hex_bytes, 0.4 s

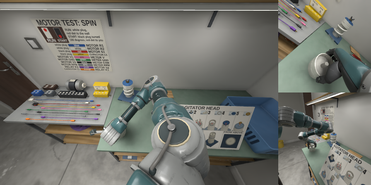R -141 636 269, 0 100 1, 2 -1 100, 81, tips 16 1 125, 21 98 125, 4 97 125, -13 91 122, -27 92 108. Base. Head -55 45. Camera 692, 0 71 70, 100 0 0

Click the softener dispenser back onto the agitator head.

7F48BB5A18008008004EF800800800800800800800800800800800800800800800800800800800800
